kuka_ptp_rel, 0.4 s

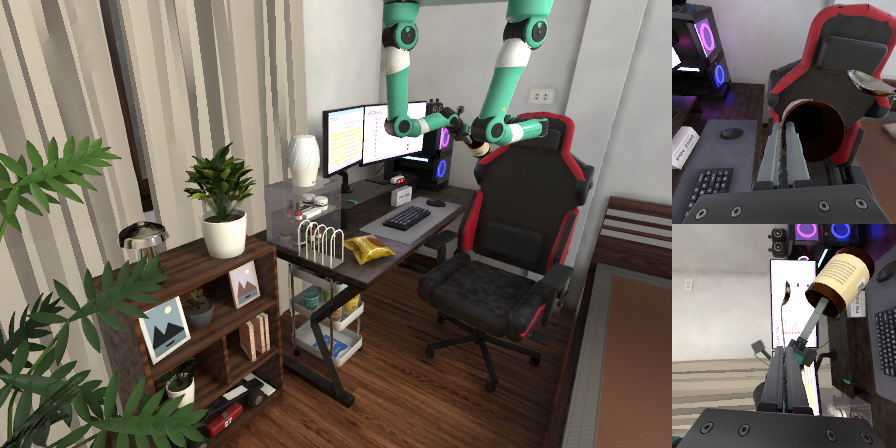R joints 45 -24 121 -93 97 12, 254 -113 1187, 62 78 -6, -11 1 -99, 2. L joints -44 -3 107 -24 -49 -139, 374 -61 1095, 79 -34 -51, -28 -94 20, 5. Torso joints 503. Base. Camera -1429 -136 1368, 86 34 -37, 37 -93 1

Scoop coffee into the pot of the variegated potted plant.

R: GRIP(0.3)
L: GRIP(3.4)
